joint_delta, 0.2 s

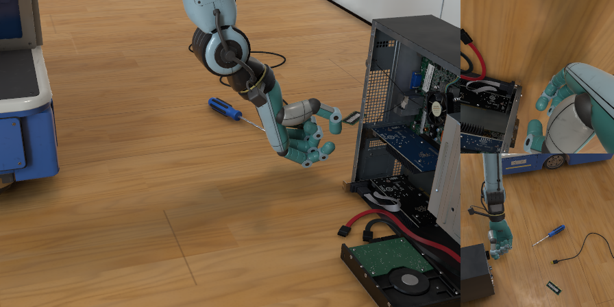R joints -77 88 45 32 -12 -28 -161, 418 733 83, 23 96 -18, -20 -13 -97, 8, tips 21 37 128, 21 74 130, 7 51 88, -12 48 78, -25 46 71. Camera 1283 236 573, -83 29 -47, 32 95 3

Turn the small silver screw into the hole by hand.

R500501499499499500500501t514505502i498512506m500502504r500499502l500500500
